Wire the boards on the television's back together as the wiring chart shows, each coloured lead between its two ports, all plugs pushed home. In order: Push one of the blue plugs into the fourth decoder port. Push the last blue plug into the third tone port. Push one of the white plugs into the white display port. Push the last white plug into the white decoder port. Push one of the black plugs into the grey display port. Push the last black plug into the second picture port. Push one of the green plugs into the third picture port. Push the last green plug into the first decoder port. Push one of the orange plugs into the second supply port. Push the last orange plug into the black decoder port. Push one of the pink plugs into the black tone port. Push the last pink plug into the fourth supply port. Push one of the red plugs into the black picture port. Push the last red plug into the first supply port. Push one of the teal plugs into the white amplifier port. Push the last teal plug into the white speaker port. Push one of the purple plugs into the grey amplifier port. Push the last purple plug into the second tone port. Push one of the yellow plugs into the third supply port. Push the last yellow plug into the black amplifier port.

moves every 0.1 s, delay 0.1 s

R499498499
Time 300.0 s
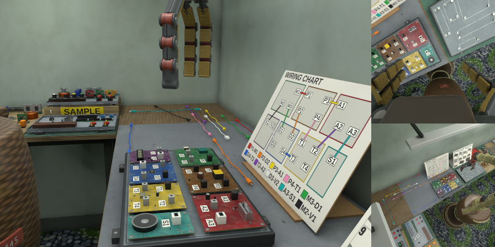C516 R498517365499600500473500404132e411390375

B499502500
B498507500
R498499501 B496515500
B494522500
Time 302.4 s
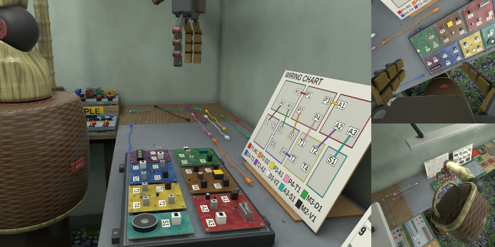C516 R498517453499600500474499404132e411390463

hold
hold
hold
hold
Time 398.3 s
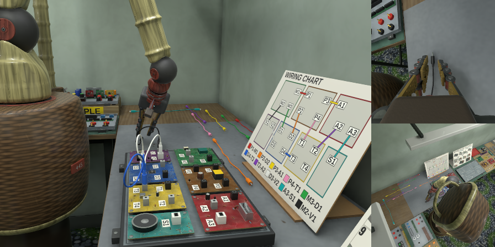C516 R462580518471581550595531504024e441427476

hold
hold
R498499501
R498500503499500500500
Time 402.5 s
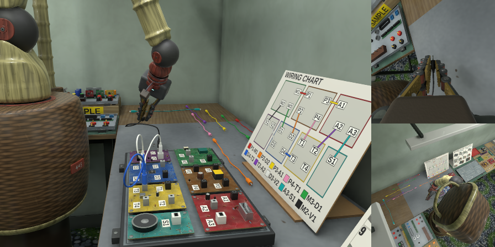C516 R463563516468579553587546484011e435416473

R516470475493522525500
R518478472492521526500
R520486470491520526497
R521492469490520526497
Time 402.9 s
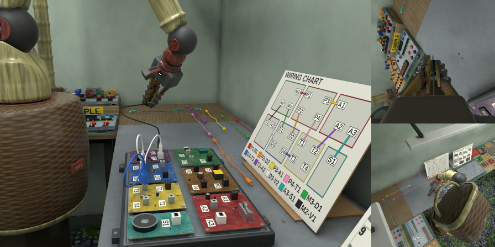C516 R470550506459571558555569453011e440414466

R521496468489519526500
R521498468487518525497
R520500469486518525497
R520500470485517526497
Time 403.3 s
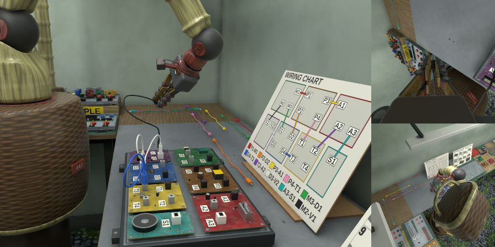C516 R480548492450564559510572431011e451420459

R521500469484517526497
R522500468483516525497
R522501467483515524500
R522503466483514524497
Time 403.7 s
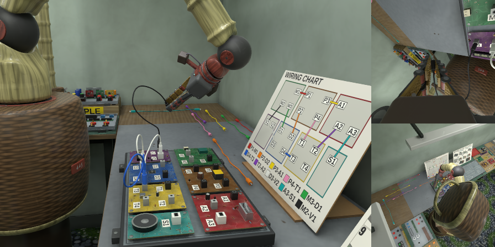C516 R490549479442557558467549419011e461429451

R522509465482514524497
R522517467482513522497
R518527473487509516497
R512534480493505509497
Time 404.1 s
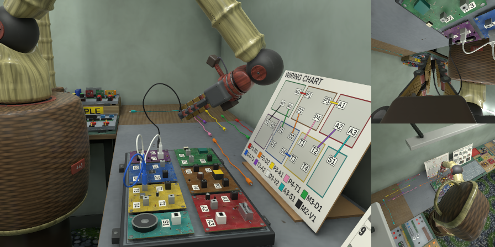C516 R500553464435551557439511421011e472443444

R506532488496502504497
R502523494498501500497
R500512498500500499500
hold
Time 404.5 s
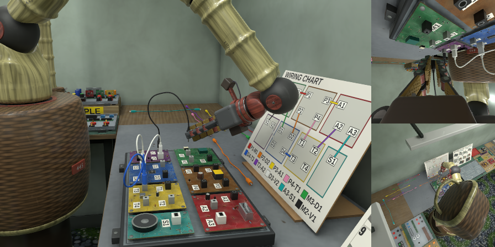C516 R504566458433549556435500424011e478457440

R499499499500500500497
hold
R499499500500500500497
R499500500500500499495
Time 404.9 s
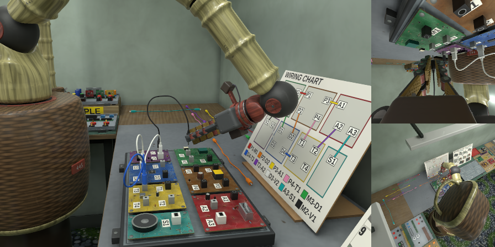C516 R504567458433549556435500424011e478458439

R498502500499500499500
R498503500499501500500
R499504500499501500500
R499504500
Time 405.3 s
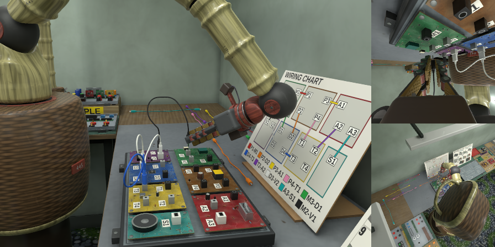C516 R504569459434550556435499424010e478458440

R498503500
R498503500
R499503499
R499504499
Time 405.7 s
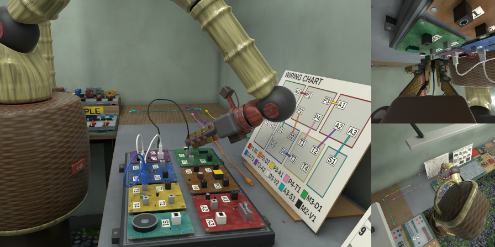C516 R504571459434550556435499424010e479460440

R499504499
R499504500
R499505500
R499505500
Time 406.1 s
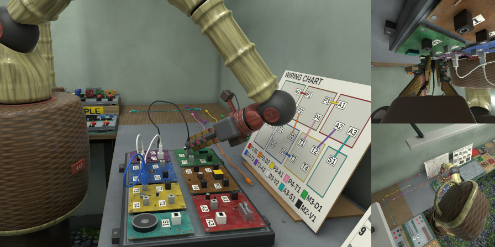C516 R504573459434550556435499424010e479462439

R499505500
R498507500
R498508500
R498506500
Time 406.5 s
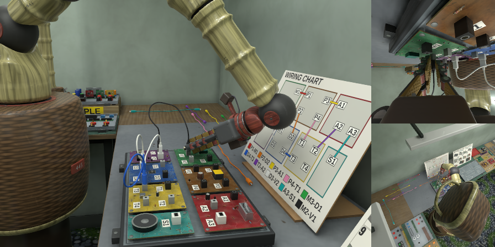C516 R504574459434549556435499424010e480464439

hold
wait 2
R499501500
R499499500499500499511
hold
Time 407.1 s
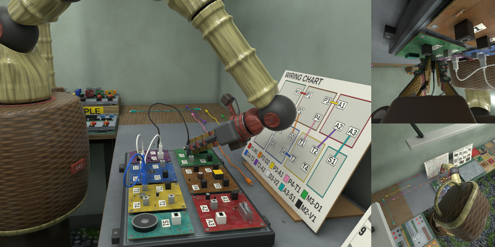C516 R504575459434549556435499424010e480464439

hold
hold
R499499499
hold
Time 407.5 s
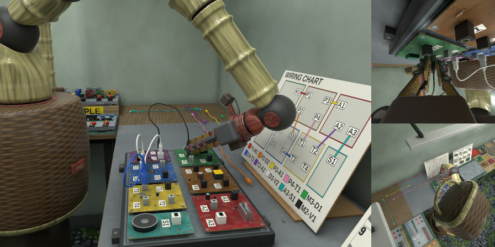C516 R504575459434550556435499424017e480464439

R499496499
R503492495
R509486490
R513475487
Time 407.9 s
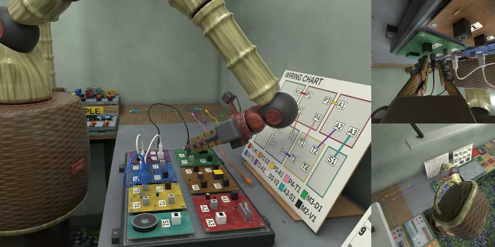C516 R506573457434550556435499424021e480463439

R514463487
R510450490
R505441494498500500500
R502437498492499501500
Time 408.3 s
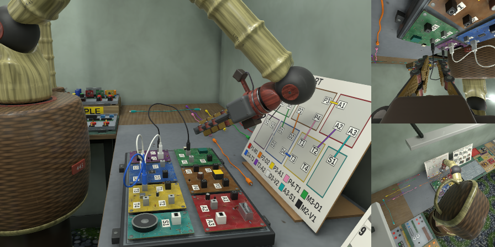C516 R511556453434550556435499424021e478457437

R501439504486497503500
R505447514479497504500
R510457525475497504500
R516475536473497503500
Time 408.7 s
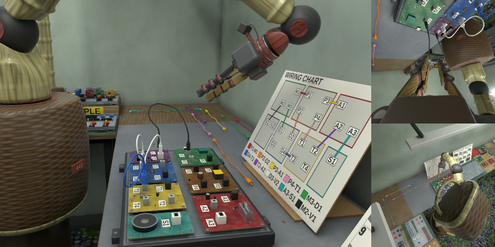C516 R514532456431560540437477426021e472438445

R519492542472498500500
R519505544471499497500
R518509542472499494500
R515513540473500491500
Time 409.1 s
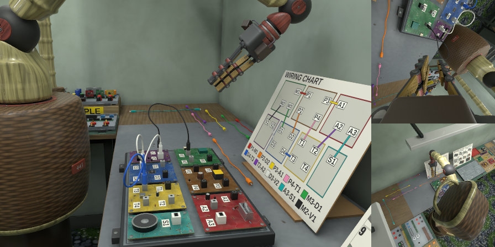C516 R522530474431572509438449440021e473435465

R514516539473501488500
R514517539474501485500
R515518539476501483500
R515519539478501480500
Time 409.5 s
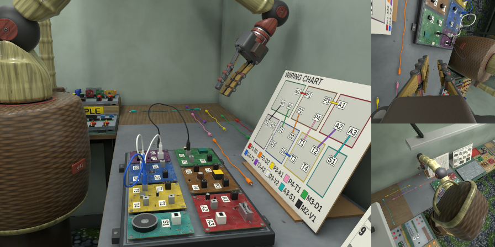C516 R530537492446581478428441464021e473437484

R514521539481501477500
R514520539484501475500
R514520540487501473500
R515522540491501472500
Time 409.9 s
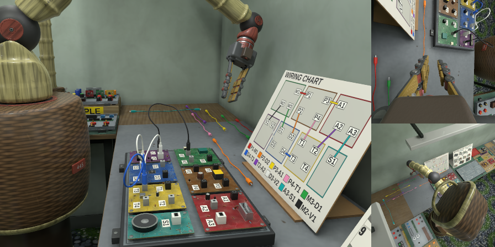C516 R537546510474585454410461480021e468440502

R516523541494501471500
R517525541498500472500
R517527541501499473500
R517532538504499475500
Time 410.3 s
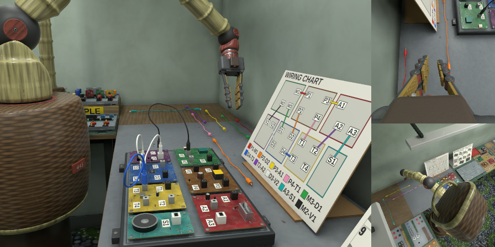C516 R545557528508585447401499483021e462443515

R516537532506499477500
R516539514505499483500
R515537498504498490500
R512529489503498495500
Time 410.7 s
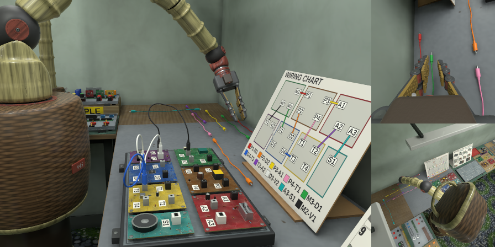C516 R552574539533581452405528483021e460452523

R507520488
R503509492
hold
hold
